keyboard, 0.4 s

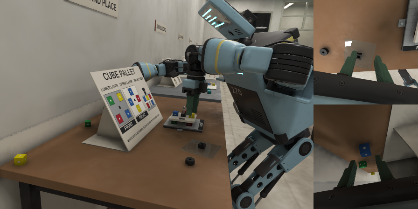R -219 300 1075, -22 72 -66, 95 1 -31, 43. L 145 219 814, -2 100 -1, 54 2 84, 40. Base. Camera 352, 1 24 97, 100 -5 0

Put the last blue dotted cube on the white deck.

R> a2 f23 s12
